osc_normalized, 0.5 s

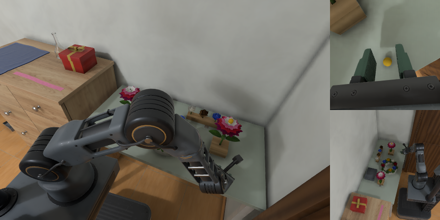R 279 -517 50, 61 -36 -71, -50 -86 0, 38. Camera -111 -340 720, 71 16 -69, 26 -96 5

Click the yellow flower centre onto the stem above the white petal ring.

[0.002, 0.001, -0.135, 0.000, 0.000, 0.000, 0.43]
